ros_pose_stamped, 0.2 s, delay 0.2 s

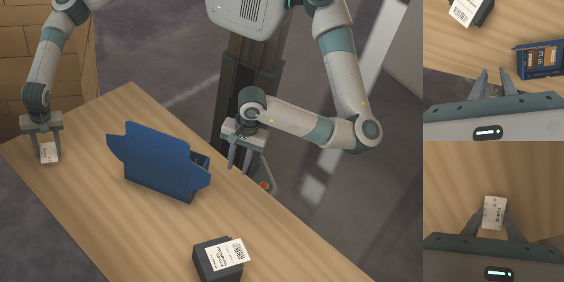R 666 -391 18, 0 0 -100, 72 -69 0, 55. L 506 239 209, 0 0 -100, 14 -99 0, 34. Base. Camera 1376 526 1262, -63 -28 -72, -50 86 10
right_pose: {position: {x: 0.6657, y: -0.3909, z: 0.0175}, orientation: {x: -0.920, y: -0.392, z: 0.000, w: 0.000}}
right_gripper: {position: 0.0552}
left_pose: {position: {x: 0.5057, y: 0.2394, z: 0.2093}, orientation: {x: -0.998, y: -0.071, z: 0.000, w: 0.001}}
left_gripper: {position: 0.0337}
base: {forward: 0.0000, left: 0.0000, turn_left: 0.000}

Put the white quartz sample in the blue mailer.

right_pose: {position: {x: 0.6489, y: -0.3691, z: 0.1222}, orientation: {x: -0.935, y: -0.355, z: -0.002, w: -0.002}}
right_gripper: {position: 0.0452}
left_pose: {position: {x: 0.5055, y: 0.2394, z: 0.2097}, orientation: {x: -0.998, y: -0.071, z: 0.000, w: 0.000}}
base: {forward: 0.0001, left: -0.0001, turn_left: 0.000}
